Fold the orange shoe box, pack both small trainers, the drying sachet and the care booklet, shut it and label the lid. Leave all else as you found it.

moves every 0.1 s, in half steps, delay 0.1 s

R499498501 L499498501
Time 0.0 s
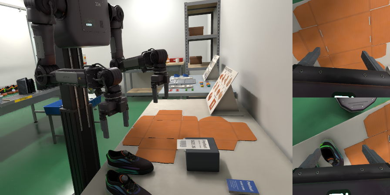C514 R467574433500600500554500584110e387517477 L517560496500600500554500584110e457517562

B498501505
B492504518
B484507536
B478510551
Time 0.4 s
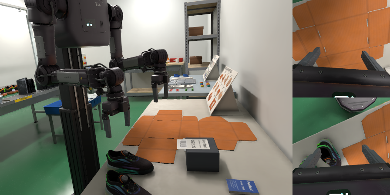C514 R471575438500600501549500587110e388517479 L517561504500600501549500587110e453517568

B474512560
B472512564
B472511562
B476510555
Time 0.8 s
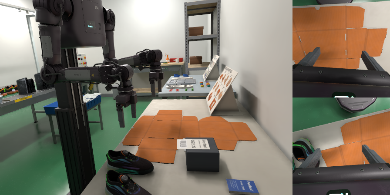C514 R478574464500600500531500595110e390517486 L512560536500600500531500595110e437517585

B482508542
B489505526
hold
hold
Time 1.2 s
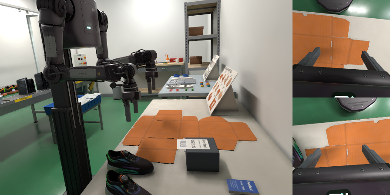C514 R480574474500600500523500597110e391517489 L507560550500600500523500597110e429517592

hold
hold
hold
L494498505
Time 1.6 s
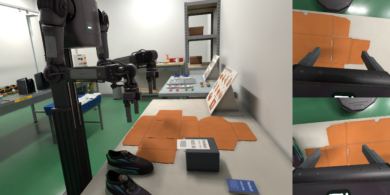C514 R481574473500600500523500597110e391517489 L508560549500600500523500597110e429517592

hold
hold
hold
hold
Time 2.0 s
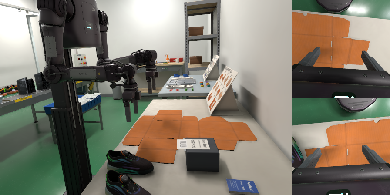C514 R480574474500600500523500597110e391517489 L508560549500600500523500597110e429517592

hold
L500498500
L503500497499500496500
L510504491496500493500
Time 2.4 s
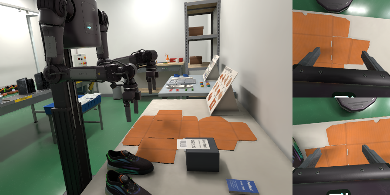C514 R480574474500600500523500597110e391517489 L508561549501600500523500597110e429517592

L516506485495500491500
L521506478495500488500
L527506473492500485500
L531506469489500483500
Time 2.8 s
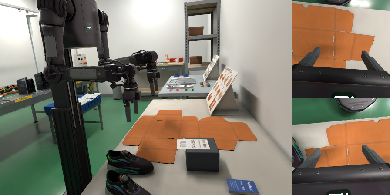C514 R481574474500600500523500597110e391517489 L513562544509599495523502597110e431517594

L536506465487500480500
L536508459485502478500
L538506455483502478500
L540504452481502476500e522498512
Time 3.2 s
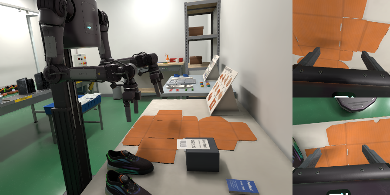C514 R480574474500600500523500597110e391517489 L521564536523596487525508597110e433517595

L541504447478502476500e527496518
L538502444476504476500e526496517
L534500442473504476500e523496517
L531498442470506476500e525494518
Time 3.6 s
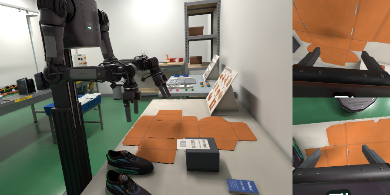C514 R481574474500600500523500597110e391517489 L531565523541586469530520593110e440516599

L525496445469508477500e526494520
L521494446467508479500e529492520
L515494448464510481500e529492520
L509492454464512484500e530490521
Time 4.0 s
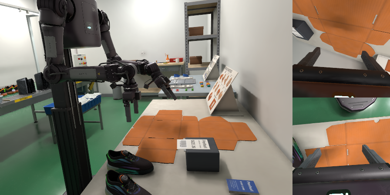C514 R480574474500600500523500597110e391517489 L536564510550568447540537584110e446515604

L502492460464514487500e530488521
L494490467461516490500e530486521
L486490472461518492500e533486521
L477492481462520497500e534484520
